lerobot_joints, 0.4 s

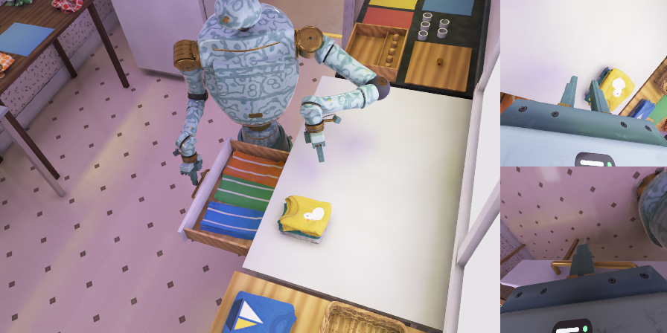R joints -16 4 9 118 162 91 80, 324 -300 722, 33 0 -94, -86 40 -30, 0. L joints 61 54 -62 131 96 -126 22, 429 246 962, 34 13 -93, 94 -1 34, 24. Torso joints 336. Base. Camera 1469 108 2279, -61 -8 -79, 2 99 -11
{"right_j1.pos": -16.3, "right_j2.pos": 3.5, "right_j3.pos": 8.9, "right_j4.pos": 118.3, "right_j5.pos": 161.8, "right_j6.pos": 91.2, "right_j7.pos": 80.3, "right_grip.pos": 0, "left_j1.pos": 61.4, "left_j2.pos": 53.8, "left_j3.pos": -62.4, "left_j4.pos": 131.5, "left_j5.pos": 96.1, "left_j6.pos": -126.4, "left_j7.pos": 22.3, "left_grip.pos": 22, "t1.pos": 336.3, "forward.pos": 0.0, "left.pos": 0.0, "turn_left.pos": 0.0}

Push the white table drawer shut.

{"right_j1.pos": -15.6, "right_j2.pos": 1.7, "right_j3.pos": 7.7, "right_j4.pos": 117.3, "right_j5.pos": 160.3, "right_j6.pos": 89.8, "right_j7.pos": 80.9, "right_grip.pos": 0, "left_j1.pos": 61.4, "left_j2.pos": 53.8, "left_j3.pos": -62.4, "left_j4.pos": 131.5, "left_j5.pos": 96.1, "left_j6.pos": -126.4, "left_j7.pos": 22.3, "left_grip.pos": 22, "t1.pos": 336.3, "forward.pos": 0.0, "left.pos": 0.0, "turn_left.pos": 0.0}
